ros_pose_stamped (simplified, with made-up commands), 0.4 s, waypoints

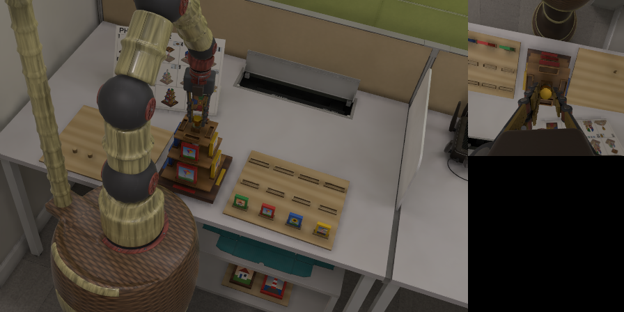R 483 132 276, 0 0 -100, -49 87 0, 28. Base. Camera -556 -586 1454, 60 33 -73, 56 -82 9
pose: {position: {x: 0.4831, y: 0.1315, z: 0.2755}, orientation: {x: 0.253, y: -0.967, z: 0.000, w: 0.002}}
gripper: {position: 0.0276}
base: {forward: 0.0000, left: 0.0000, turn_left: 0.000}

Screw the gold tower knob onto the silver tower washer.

pose: {position: {x: 0.4830, y: 0.1324, z: 0.2743}, orientation: {x: 0.253, y: -0.968, z: 0.000, w: 0.002}}
gripper: {position: 0.0426}
base: {forward: 0.0004, left: 0.0000, turn_left: 0.000}
